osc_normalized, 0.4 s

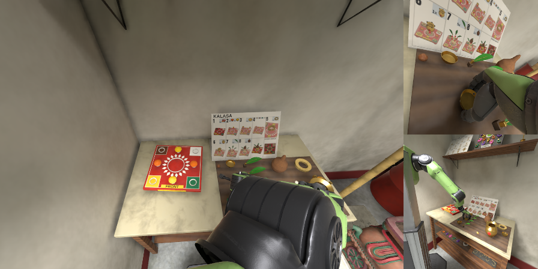R 208 -512 789, 0 0 -100, 1 -100 0, 46, tips 15 15 125, 24 76 125, 6 76 125, -10 40 65. Base. Head -50 45. Camera 102 -63 1592, 46 -54 -71, -77 -64 0

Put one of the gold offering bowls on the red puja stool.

[0.014, 0.008, 0.110, -0.033, -0.008, 0.014, 0.39, 0.000, 0.021, -0.006, 0.003, -0.023, 0.003, 0.000, -0.014, -0.001, 0.000, -0.005, -0.023, 0.000, 0.000, 0.000, 0.000, 0.000]
